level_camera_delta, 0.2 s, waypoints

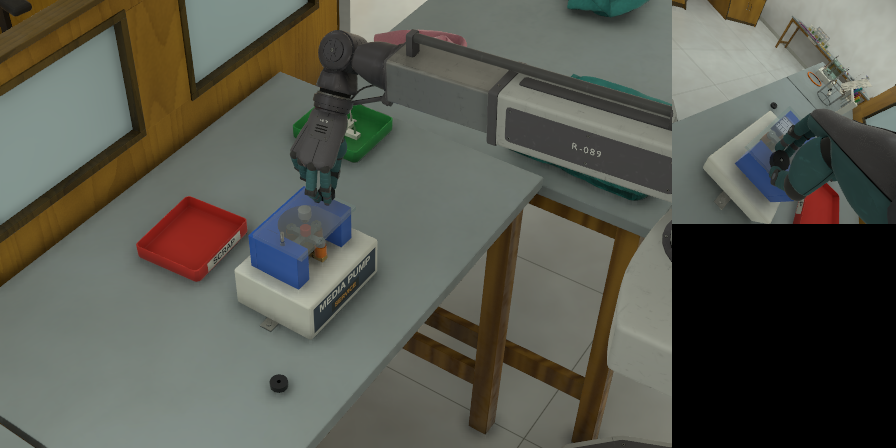R -36 1158 1355, 0 100 1, -41 1 -91, 21, tips 15 29 121, 23 64 123, 6 66 122, -8 29 64, -17 31 56. Base. Camera 1337, -1 67 74, 100 2 0

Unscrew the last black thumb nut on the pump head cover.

R498499501499424500487t500499500i500501500m501500500r500500501l500500501 B501501500
